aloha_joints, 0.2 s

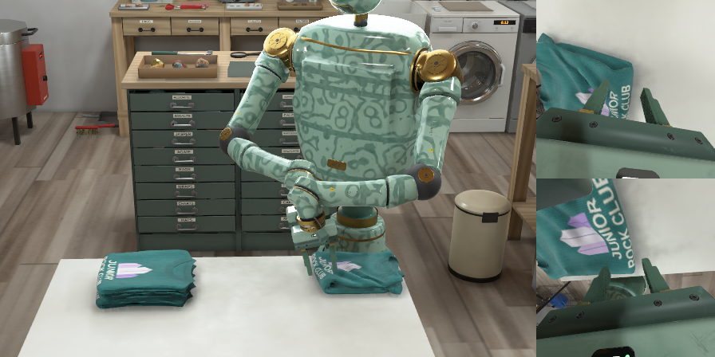R joints 46 11 -78 93 83 -101 71, 322 36 838, -13 17 -98, 56 -80 -21, 54. L joints 47 16 -66 81 90 -127 -44, 421 115 843, -12 18 -98, 56 -80 -22, 53. Torso joints 405. Base. Camera 1936 944 1803, -77 -51 -38, -55 83 1
[0.826, 0.279, -1.144, 1.414, 1.572, -2.224, -0.773, 0.48, 0.796, 0.193, -1.366, 1.615, 1.455, -1.763, 1.243, 0.49, 0.405, 0.000, 0.000, 0.000]

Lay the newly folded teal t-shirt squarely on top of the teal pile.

[0.799, 0.277, -1.136, 1.395, 1.515, -2.164, -0.828, 0.48, 0.769, 0.182, -1.366, 1.574, 1.408, -1.735, 1.208, 0.49, 0.405, 0.000, 0.000, 0.000]
